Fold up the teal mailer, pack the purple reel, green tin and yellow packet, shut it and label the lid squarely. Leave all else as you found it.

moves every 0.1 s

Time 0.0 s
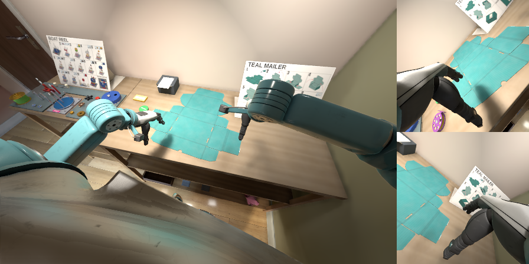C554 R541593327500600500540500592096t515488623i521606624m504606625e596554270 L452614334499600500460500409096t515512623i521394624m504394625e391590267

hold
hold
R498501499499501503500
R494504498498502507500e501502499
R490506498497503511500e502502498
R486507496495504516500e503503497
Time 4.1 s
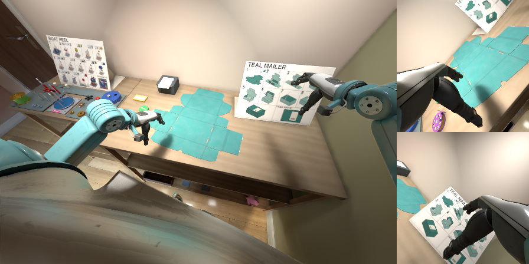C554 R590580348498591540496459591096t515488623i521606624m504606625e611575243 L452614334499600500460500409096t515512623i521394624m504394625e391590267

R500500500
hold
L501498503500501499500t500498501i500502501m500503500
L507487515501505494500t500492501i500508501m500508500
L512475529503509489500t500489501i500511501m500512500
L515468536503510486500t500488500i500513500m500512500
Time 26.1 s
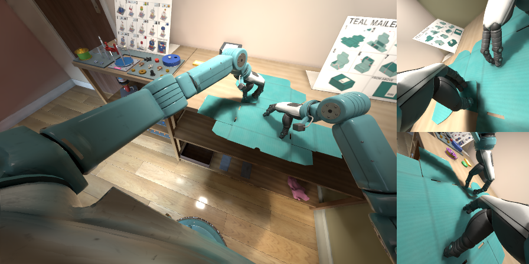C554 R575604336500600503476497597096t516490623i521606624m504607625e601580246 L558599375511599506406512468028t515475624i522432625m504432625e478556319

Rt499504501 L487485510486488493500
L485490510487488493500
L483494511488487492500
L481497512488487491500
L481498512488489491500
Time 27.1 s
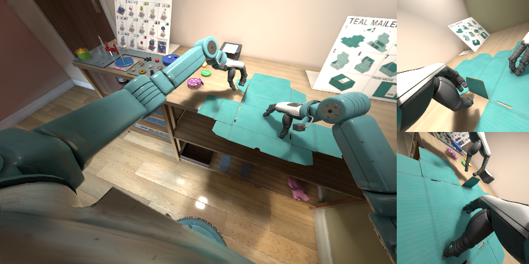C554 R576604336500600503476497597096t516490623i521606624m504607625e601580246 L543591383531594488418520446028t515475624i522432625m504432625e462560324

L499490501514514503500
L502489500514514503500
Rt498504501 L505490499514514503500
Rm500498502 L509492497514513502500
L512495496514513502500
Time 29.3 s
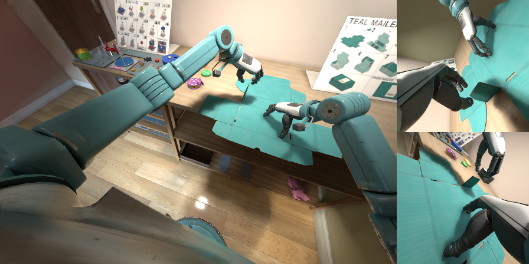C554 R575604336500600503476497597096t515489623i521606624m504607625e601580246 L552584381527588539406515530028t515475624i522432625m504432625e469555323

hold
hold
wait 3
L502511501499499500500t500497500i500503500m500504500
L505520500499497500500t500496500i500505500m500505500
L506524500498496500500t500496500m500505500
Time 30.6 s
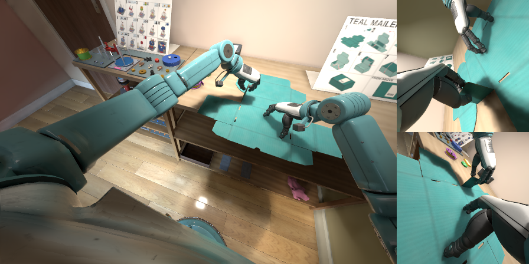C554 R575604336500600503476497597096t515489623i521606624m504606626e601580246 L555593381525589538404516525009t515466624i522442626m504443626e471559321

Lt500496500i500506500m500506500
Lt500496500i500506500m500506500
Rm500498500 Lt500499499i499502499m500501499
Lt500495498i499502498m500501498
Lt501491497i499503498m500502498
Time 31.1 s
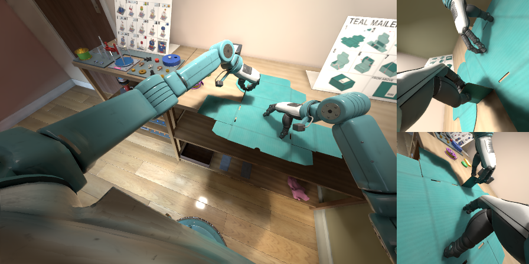C554 R575604336500600503476497597096t515489623i521606624m504606625e601580246 L554593381525589538404516525002t515464624i521449624m504446625e471559321

Lt501490497i500504498m500503498
Lm500504498
L500499499503500500500m500505498
Rm501498501 L498497494510500498500e474518504
L496496489516500497500
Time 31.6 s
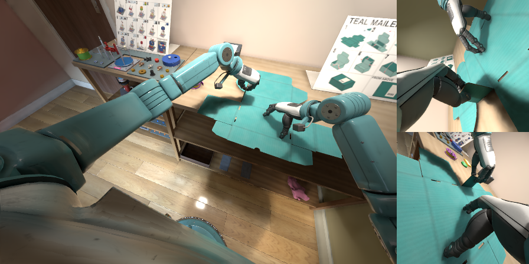C554 R575604336500600504476496597096t516489623i521606624m504606625e601580246 L553592380526584547405515526000t515463624i521450624m504446625e467562322

L496497486517500497500
L496498485515500497500
L496498484514499497500
Rm499498501 L495499482509499497500
Rm498498501 L495500480502499497500
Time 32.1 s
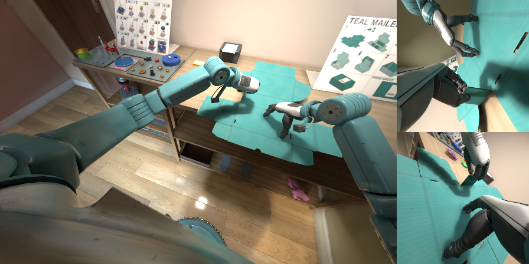C554 R575604336500600504475496597096t515489623i521606624m506606625e601580246 L551590373529570565405513528000t514463624i521450624m504446626e452572321

Rt499505501 L495503480495498497500
L496506481489497498500
Rm498498501 L497510482485496498500t505492498i499503499
Rt500505501 L499513484483494498500
Rm498498502 L501513488484493497500t502494498
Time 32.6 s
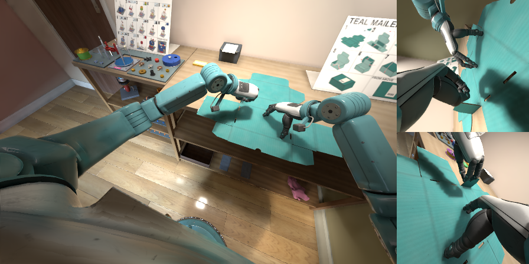C554 R575604336500600503475497597096t515489622i521606624m505606625e601580246 L549594362528581551404523517000t515459623i520450624m504450624e449578318

Rm498498502 L503515491484492496500
L504517494485491496500t500500502i501500502m500500502
Rm497499501 L506519496486490496500
L505516497489492497500t501498501m500500501
Rt501505501 Li500503499
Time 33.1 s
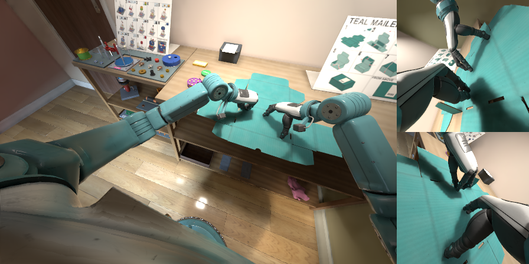C554 R575604336500600504475497597096t514489622i521606624m504606626e601580246 L551602358528589535405531496000t514460625i521449626m504450626e451583314

L501503501499499500500t501495498i499504498m500501499
Rm497499500 Lt501495498
Lt501496499
R501501501500500500500 Lt501496499i500503499
Rt502505501
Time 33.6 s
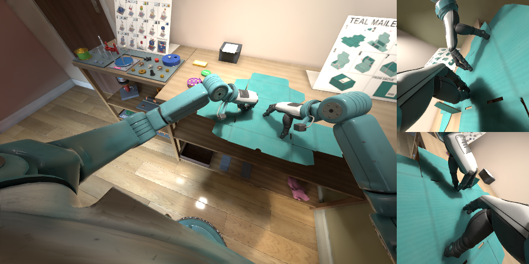C554 R575604336500600503474497597096t515490623i521606624m503606625e601580246 L551603358528589536405531496000t514459624i521449625m504450625e452583313

Rm499499500
Rt501502501m501500500
Rm502500500
Rm502501500
Rm502501500
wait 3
Rt500501500
hold
hold
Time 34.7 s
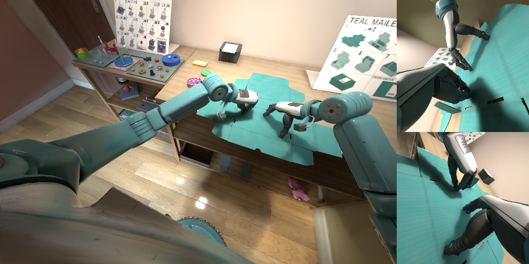C554 R575604336500600503474497597096t516492623i521606624m504606626e601580246 L551603358527589536405531496000t514459624i521449625m504450625e451583313

Lt501497499i500503499
hold
Rm500500499
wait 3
Rm500500501
hold
hold
Rt500500499 Lt501496499i499503499
hold
Rt500501500
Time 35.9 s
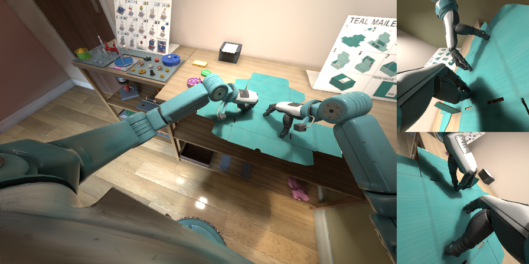C554 R575604336500600503474497597096t516492623i521606624m504606625e601580246 L551603358528589536405531496000t514459624i521449626m504450625e451583313

Lt501497499i500503499
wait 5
Rm499500499
hold
hold
hold
hold
Rm500500501
Rm501500501
hold
hold
hold
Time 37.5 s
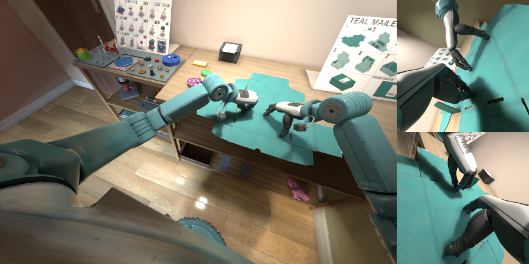C554 R575604336500600503474497597096t516492623i521606624m504606625e601580246 L551603358527589536405531496000t514459624i522449626m504450625e451583313

R500506501 L500489502500501500500i499502499
R500510501500499500500 L500477505501502501500t501500500i499499500m500497500
R501513500 L499472513502505504500t501509500i501490500m500493499
R501517500499499500500 L498474522503507506500t501515500i500486501m500482501
L499477530504509506500t500514500i500485500m500485500
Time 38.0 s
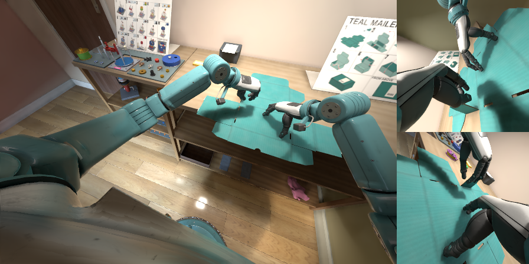C554 R575604337500600504474496596096t517490623i521606624m504605625e601580247 L550591365525589537403525505015t515469624i522439626m504438625e454575319

R501517499 L503481535504510507500t500509500m500489501
R501517499499499501500m500502500 L509485538504509507500
Rt499504501m500503500 L513489536504508506500
L510494523503505503500
Rt498504501
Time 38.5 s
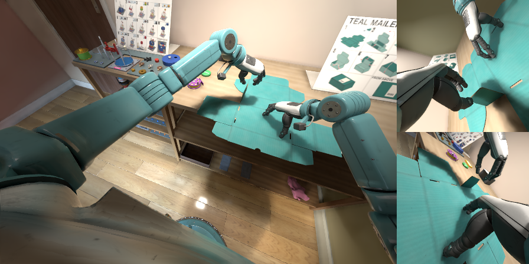C554 R575604337499600503473497596096t517489623i521606624m504605625e600580247 L554584379523589539403516519027t515474624i521432626m504432626e468558323

Rm501504501 L500502503
hold
Rm501505501
Rt497504501
Rm501506500
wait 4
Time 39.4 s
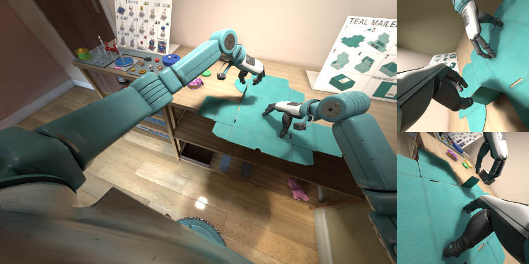C554 R575604337499600503473497596096t516489623i521606624m504609625e600580247 L553584380522589539403516519028t515475624i521432626m504432626e468558323

R502517498t497505500
Rt497504500m500501500
Rt496505500
Rm500499500
Rt496504501m500498501
Rm500497501
Rm500496501
Rt496505501
Rm500496501
hold
Rm500495502
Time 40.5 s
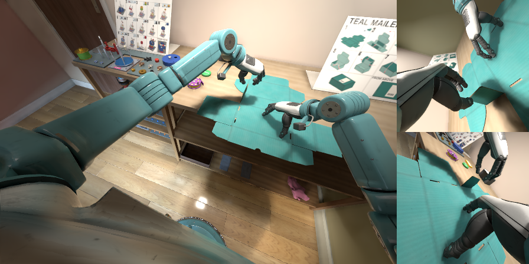C554 R575604337499600503473497596096t516489622i521606624m504609624e600580247 L553584380522589539403516519028t515475624i521432626m504432626e468558323

Lt500499500i500501500m500501500
Rm501494502 L501507501t500495500i500506500m500506500
Rm501493502 L501516501
L501523501t500495500i500506500m500506500
Rm501492502 L502525501t500496500i500506500m500506500
L501518502t500496500i500506500m500506500
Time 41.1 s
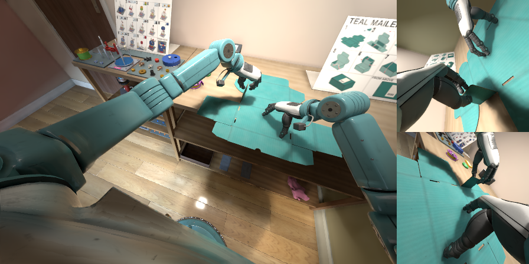C554 R575604337499600503473497596096t516489622i521606624m504609625e600580247 L554592380522589539403516519014t515469624i521439626m504439626e468561322

L501509502t500496500i500507500m500506500
Rt495505501m500491502 L501503501t500496500i500507499m500506499
Lt500496500i500506499m500506499
Rm500490502 Lt500499500i500502500m500501500
Lt501492497i499505498m501502498
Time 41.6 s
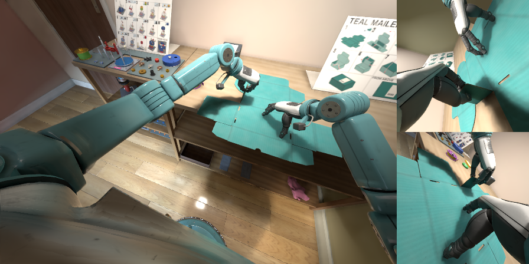C554 R575604337499600503473497596096t515488622i521606624m504608625e600580247 L554594380522589539403516519003t515465625i521448625m504446626e468562321

Rm501490502 Lt502484494i499509496m501505497
Lt502480492i499512494m501507496
Lt502482493i499510495m500508496
Rm501489502
hold
Lt503482493
hold
Rm501488502 L500499498504500500500
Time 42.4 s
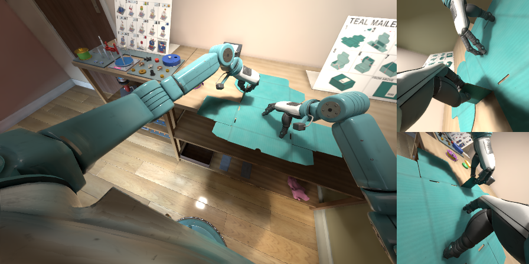C554 R575604337499600503474496596096t515488622i521606624m504608625e600580247 L553594380522589539403516519000t515462623i521451624m504446625e468562321

L498496493511500499500
L497495489516500498500
Rt495506500m501487502 L497495487517499497500
Rt495506500 L497496485516499497500
L496497484514500498500
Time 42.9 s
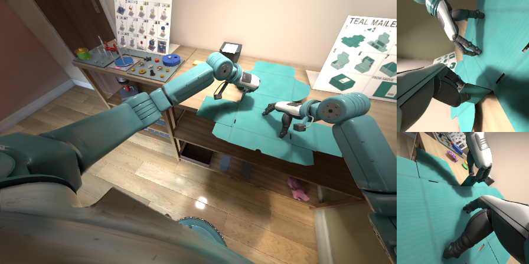C554 R575604337499600505473495596096t515488622i521606624m506607625e601580246 L551591375524575561403513522000t515463624i521451624m504446625e456572320

Rt495505501 L496498482508500498500
Rt497505501m498488503 L496499479502499497500
L497499483499499498500
Rt501507502m497492503 L499499491498500499500
Rt502507501
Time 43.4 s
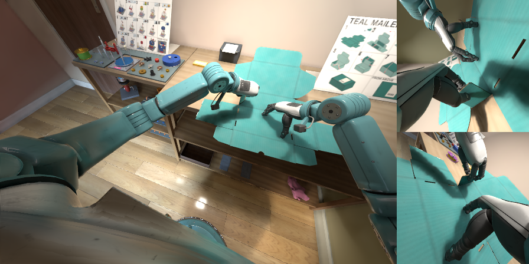C554 R575604337499600505472495596096t511487621i521606624m507603626e601580246 L549591367526570567404515522000t514463624i521451624m504447624e450578318

Rm496493502 L502500499
Rt503506502
Rt503506502m495493502
Rt504506502m495494502
Rt505506502m494495501
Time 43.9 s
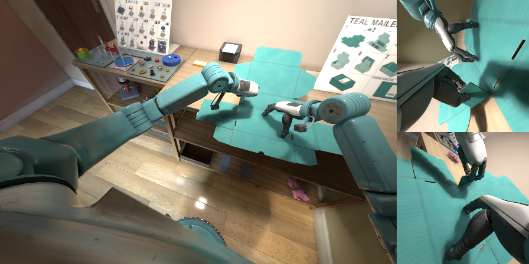C554 R575604337499600505471495596096t512487622i521606624m506603626e601580246 L549591367526570566404515522000t514463624i521451624m504447624e450578318

Rt505506502m494496501
Rt505505502m495496501 Lt505481493m501506498
Rt505505501m496497501
Rt506505501m497498501
Rm498499501
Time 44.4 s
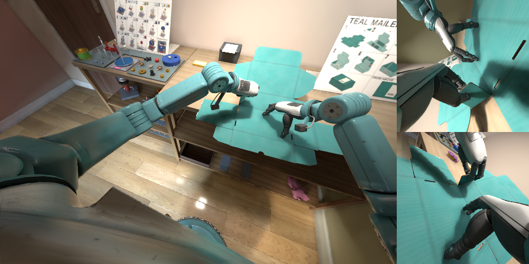C554 R575604337499600505472495596096t514487622i521606624m502604625e601580246 L549591367526570566404515522000t514463624i521451624m505447625e450578318

Rt506505501m498499501
Rm499499501
hold
Rt506504501m499500501
Rt506504501m499500501
hold
Rt507504501m500501501
hold
Rm500502501 Lt506481493m500506497
hold
hold
Rm499503501
hold
Rt507504501
Rm499504500
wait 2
Rm499504500
Rm499505500
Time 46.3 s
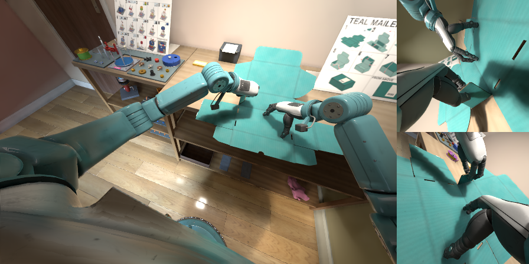C554 R576604337499600504472496596096t515488622i521606624m504605625e601580246 L549591367526570566404515522000t515463624i521451624m504447625e450578318

L500502497502500500500t507477490i499512495m500508496
L498505491506500500500t507476489i499513494
L496507485509499499500t507475489i499514494m500509496
L496510483508500498500
L496512483505500499500
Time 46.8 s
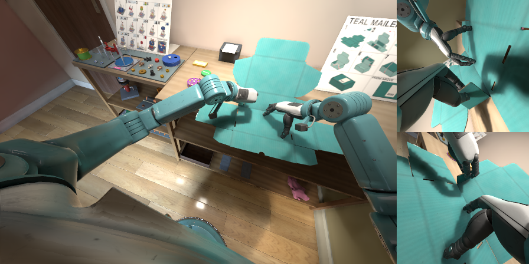C554 R576604337499600503472497596096t515488622i521606624m504609625e601580247 L547592362528560575404514524000t512462623i517450625m503447625e446583315

Rt507504501 L497512484503500499500i502516493
Rm499501501 L498512487
Rm499500501
hold
Rm500499501
Lt510476489m501507496
Rm500498501
hold
Rm500497501
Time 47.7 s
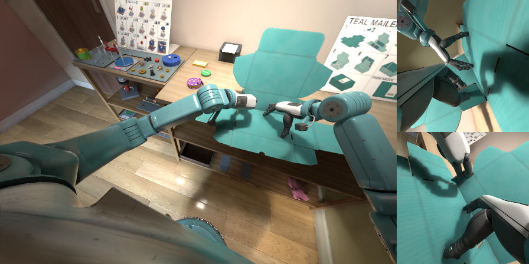C554 R576604337500600503472497596096t515488622i521606624m504609625e601580247 L546593358528557577404515524000t513461623i521450625m504448625e444587312

hold
Rm500496501
hold
hold
Rt508504501m500495501
Lt511477490i498517492
Rm500494501
hold
hold
Rm500493502
hold
hold
Rm500492502
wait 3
Rt507505501m500491502
hold
Lt511476489i497517491m501507497
Rm500490503
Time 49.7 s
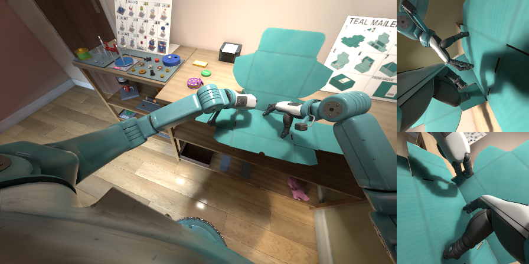C554 R576604337500600503472497596096t515487622i521606624m504608625e601580247 L546593358528557577404515524000t514461623i522450625m504448625e444587312

hold
Rt506505501
Rm500489502
L500506500497500500500t511478491i500516493
L501507499491498499500t511481493i500514494m500506498
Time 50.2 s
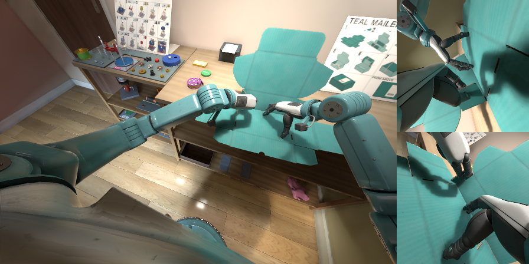C554 R576604337499600504472496596096t515487622i521606624m504608626e601580247 L546593358528559576404516524000t514461623i520450625m504447625e444587311

Rt505505501 L502508498485495499500t510483494i500513495m500505498
L502508498481494499500t510485495i500512495
Rm500489501 L502508498480494498500t509486495i500511495m500505498
L502508498481495498500t508486495m500504498
Rt505505501m500488501 L502509498481495498500t508487495
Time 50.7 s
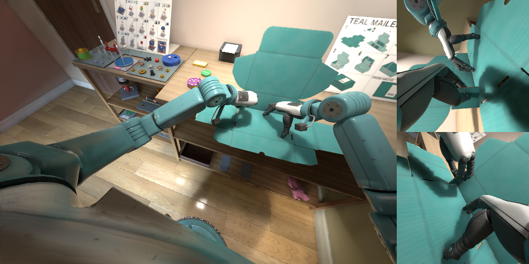C554 R576604337499600503472496596096t515487622i521606624m504606625e601580247 L546595356525578558403525508000t515462624i519449625m504447625e447587311

L503510498482493498500
L504513498482492497500t507488496
Rt504505501 L506517498484491496500m501503498
L506520498486490496500
Rm500491502 L504516500491493498500t505488496m500502499
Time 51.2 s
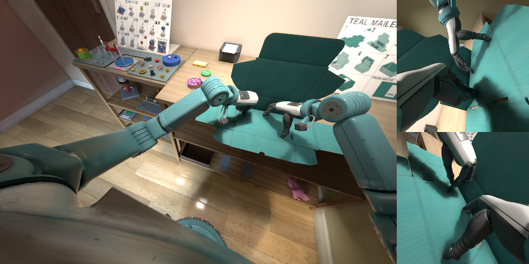C554 R576604337499600503472497596096t515487622i521606624m504605625e601580247 L548599354524588541406531488000t517462624i519449625m504448625e452589309

L503513500
hold
Rm501492502 L502511500
Lt504489496
hold
hold
Rm501493502
hold
hold
Lt503489497
hold
Rm501494502
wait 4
Rm501495501 L502517501
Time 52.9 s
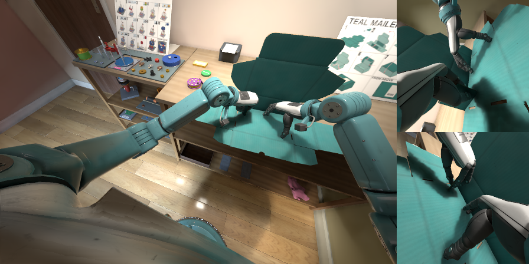C554 R576604337499600504473496596096t515487622i521606624m504605626e601580247 L548600354524589539406532485000t516462624i519449625m503448625e453590308

L502523501t503492498i501509497
L502521501t502493498i501507497m501501500
Lt502494498
Rm500495501 Lt501494498i500505498m501502499
Lt501495499
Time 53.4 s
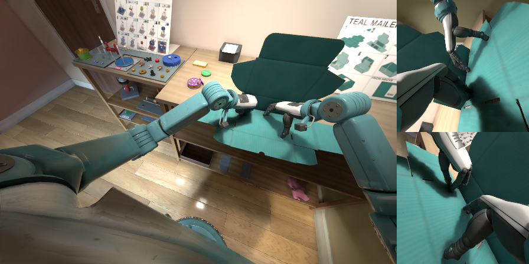C554 R576604337500600504473496596096t515488622i521606624m504606625e601580247 L549603354524589539406532485000t515461623i521448625m504447625e452591307

hold
Lt502496500
hold
Rm501496502 Lt503497499i500505498
hold
hold
Li499506498
Rm500496501
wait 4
Rm501497501
hold
hold
R503504497499501502500 L501514502
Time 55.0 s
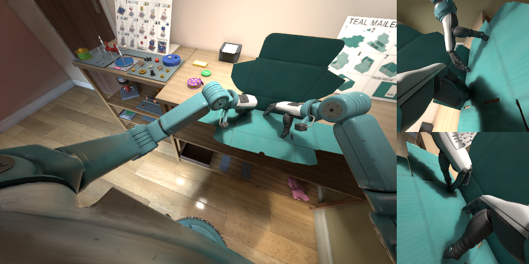C554 R576604337499600503473497596096t515489622i521606624m504607625e601580247 L549603354524589539406532485000t514462623i521448626m505447625e452591307

R509491494499501504500 L501517502t505491498i499510496m500505498
R524482489500503509500 Lt503482494i499515494m500507497
R538479485501504514500t498498501m499501499 L501517502498500502500t504476490i498518491m500509495
R548486484501505517500t497497501m499503499 L503516502497498507500
R551493485501505518500t497497500 L504516502495496513500
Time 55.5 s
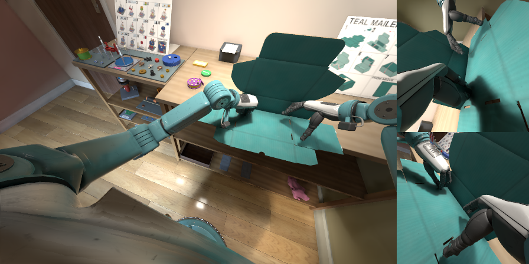C554 R592596329478598504480491598096t516488623i521606624m504605626e608578239 L549603354519590539405527482000t514460623i524449625m504448625e454590307

R552499487501505518500 L505516502494495517500m501508496
R551503488501506518500 L504516502494495518500i496517492
R548503491502506518500 L503517502494495518500
R543503493502506518500 L503517502494495518500
R539503499502507518500 L502517503494495518500
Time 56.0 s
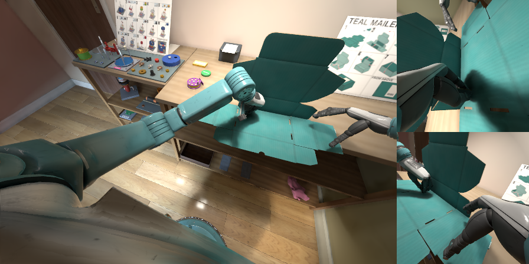C554 R615595324448585512495483598096t515488623i521606624m504606625e612576233 L550603354490595531404499472000t513463624i520451625m505450624e467581311

R534504507502507517500 L501517503494495518500
R526507517502507517500 L500517503494495518500e525476503
R515509523501506516500 L500518502494494518500e524472504
R497507526498503513500 L499518502495494518500e526471501
R483504523496499509500 L498518502495495517500e526473496
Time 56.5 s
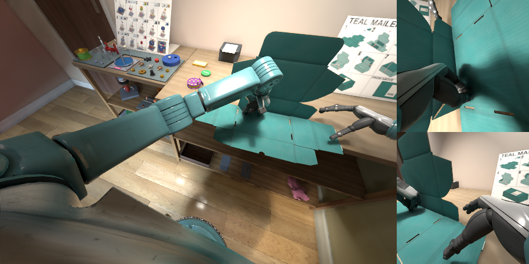C554 R622596332429568519508482598096t515488623i521606624m504606625e609567247 L552604354464591523410473465000t512465624i520453624m505453623e481566313

R477500512493494502500 L496517501496497512500
R477498499491490496500
R482499488495491491500 L494516500498499504500
R487502480499493488500
R485503478503494486500
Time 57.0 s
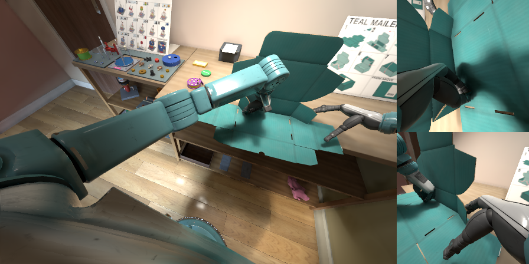C554 R611596328436576503493490599096t515488623i521607624m504606625e609570245 L552604355457588520413466464000t512466624i520453624m505453623e485561312

R479503481505494484500
R473502487506493484500i500498501
R469502494507493484500
R468502505507492484500i501497501
R470501515507491485500
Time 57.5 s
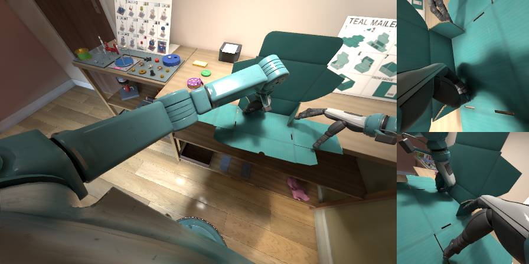C554 R597597325461592507477483596096t515488623i521604625m504606625e609580233 L552604355458588520413467464000t512466624i520453624m505453623e485561313

R476500524508491485500
R482501527508491486500i501501500
R489501521505494490500i501502500
Ri500501500
R500501503501499499500
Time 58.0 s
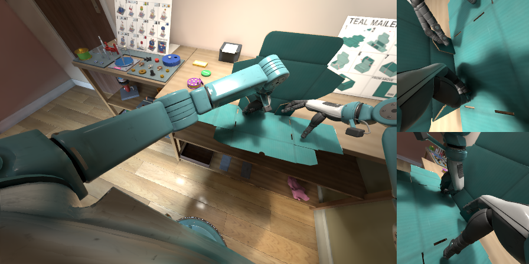C554 R591597334476596512464480591096t515488623i522605625m504605626e606579240 L552604355458588520413467464000t512466624i520453624m505453622e485561312

Rm500502499
hold
Ri500501500
hold
R501501502
R501502503
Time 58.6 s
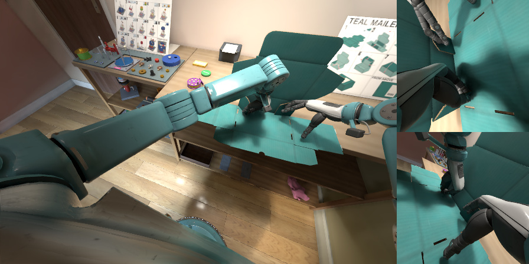C554 R591597334476596513463479591096t515488623i521605625m504606625e606579240 L552604355458588520413467464000t512466624i520453624m505453622e485561312

R501503503m500502500
hold
hold
hold
R507502489496504506500
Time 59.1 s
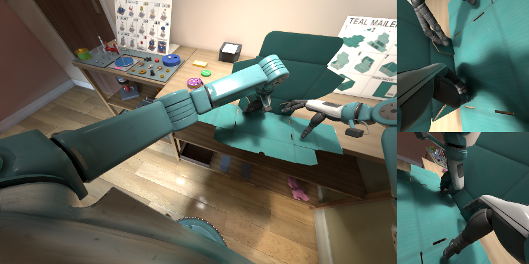C554 R591598334476596513463479591096t515488623i521605625m504608625e606579240 L552604355458588520413467464000t512466624i520453624m505453622e485561312

R513502478493507512500m500499500
R521501476492508515500
R525502479493508515500
R527503478495506513500
R526505473497503510500
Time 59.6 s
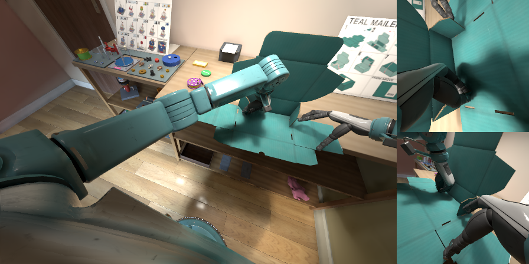C554 R602598320454588507481483597096t515488623i521604625m504607625e610581231 L552604355458588520413467464000t512466624i520453624m505453622e485561312

R523507465501500506500
R520509457504498502500
R516510452506497501500
R514511452507497501500
R513516455507496500500
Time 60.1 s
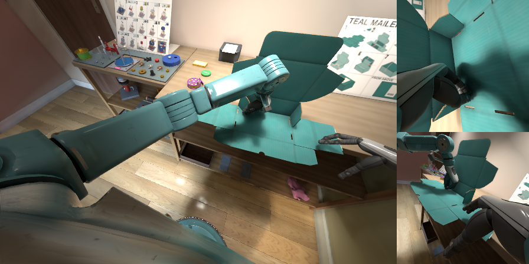C554 R611602296450585514478472594096t515488623i521604625m504607625e612584209 L552604355458588520413467464000t512466624i520453624m505453622e485561312

R513524460506496500500
R508535471504496500500
R501542482503496500500
R487536495502497500500
R475524504501498499500e489510495
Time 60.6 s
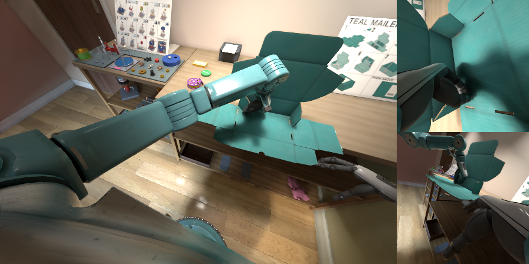C554 R610619285449584517473465590096t515488623i521604625m504607625e606590198 L552604355458588520413466464000t512466624i520453624m505453622e485561312

R474503508500498498500e495504495
R481485507500498498500e501499496
R489472506500499498500e507494498
R492467506501499497500
R489466507501498496500
